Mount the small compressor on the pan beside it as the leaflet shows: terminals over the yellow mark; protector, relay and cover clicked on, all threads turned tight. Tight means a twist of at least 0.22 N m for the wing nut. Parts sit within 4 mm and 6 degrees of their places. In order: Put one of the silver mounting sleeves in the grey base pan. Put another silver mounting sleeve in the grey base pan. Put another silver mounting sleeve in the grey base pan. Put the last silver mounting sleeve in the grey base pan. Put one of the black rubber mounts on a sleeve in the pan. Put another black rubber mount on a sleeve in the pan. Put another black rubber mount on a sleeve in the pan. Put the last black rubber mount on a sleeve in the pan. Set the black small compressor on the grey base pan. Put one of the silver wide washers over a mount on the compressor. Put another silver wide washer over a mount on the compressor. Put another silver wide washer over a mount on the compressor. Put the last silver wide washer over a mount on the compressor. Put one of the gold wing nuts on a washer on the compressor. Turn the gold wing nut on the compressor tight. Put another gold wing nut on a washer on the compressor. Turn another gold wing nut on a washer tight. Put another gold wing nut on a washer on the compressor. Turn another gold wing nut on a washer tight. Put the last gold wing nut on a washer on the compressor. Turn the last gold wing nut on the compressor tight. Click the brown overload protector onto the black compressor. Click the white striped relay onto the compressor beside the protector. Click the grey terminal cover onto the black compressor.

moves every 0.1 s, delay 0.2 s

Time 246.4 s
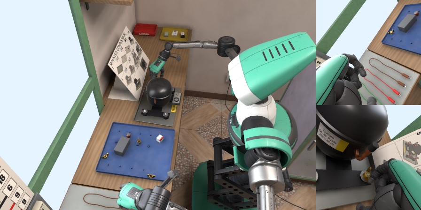C547 R501748533498600500428499430029t516516624i515576625m506544574r490540566l479539559e600693541 L485705326500600500579500439027t516482606i517424607m506457574r490460566l479461559e580685288

R500484501i496526507
R501480497i495526506
R506478493i496514502
R509481491
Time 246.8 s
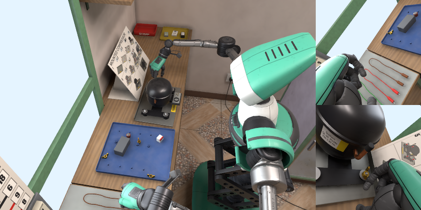C547 R503745534499600500430499428020t516516624i520558621m506544574r490540566l479539559e599693541 L486705326499600500579501439027t516482606i517424607m506457574r490460566l479461559e580685288

R508489493
R503496497
hold
hold
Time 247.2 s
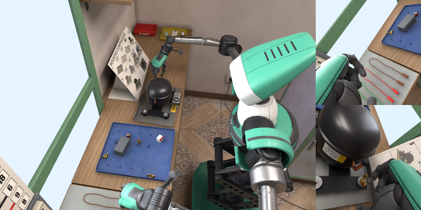C547 R505737531499600500430499428030t516516624i515578625m506544574r490540566l479539559e602691542 L486705326500600500579500439027t516482606i517424607m506457574r490460566l479461559e580685288

R500497499t500499500
R500485493500502500500t500494500i500506500
R499471485500504500500t500491500i500509500
R498459478500507500500
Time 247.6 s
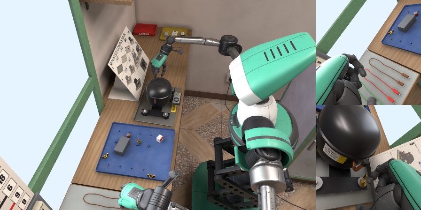C547 R505737531500600500430500428030t516516624i515578625m506544574r490540566l479539559e602691542 L486705326500600500579500439027t516482606i517424607m506457574r490460566l479461559e580685288

R498453474500508500500
R498451471500508500500
R497452467500508500500
R497459461500509500500e490491499
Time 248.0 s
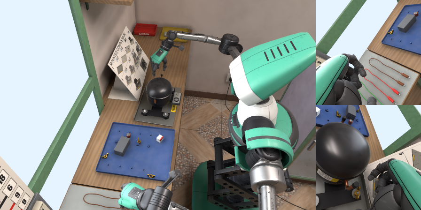C547 R504723523500600500425500434043t515508624i515586625m506544574r490540566l479539559e603689542 L486705326500600500579500439027t516482606i517424607m506457574r490460566l479461559e580685288

R497467455500510500500
R496477449500510500500
R496485445499509500500
R496493443499508500500
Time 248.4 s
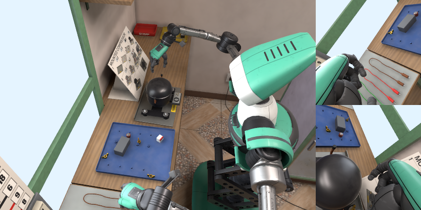C547 R503708511499600500418500442043t516507624i515586625m506544574r490540566l479539559e599686541 L486705326500600500579500439027t516482606i517424607m506457574r490460566l479461559e579685288

R496497443500508500500
R496499443500508500500e470493490
R496500442500509500500e468491488
R497500442500509500500e465492485
